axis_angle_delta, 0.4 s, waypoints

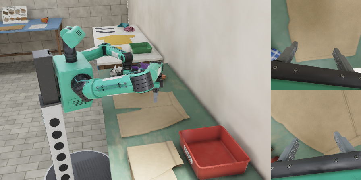R 519 -273 166, 0 -1 -100, 52 85 -1, 89. L 468 95 124, 0 1 -100, -53 -85 0, 89. Base. Camera -176 -1602 968, 34 83 -45, 92 -40 -3

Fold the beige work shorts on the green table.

right position: 5.9 6.2 -2.0; rotation: 0.00 -0.04 -1.00 15.9; gripper: 8.0
left position: -1.7 2.4 -1.5; rotation: 0.00 0.00 -1.00 16.5; gripper: 8.0
base: 0.0 0.0 0.0
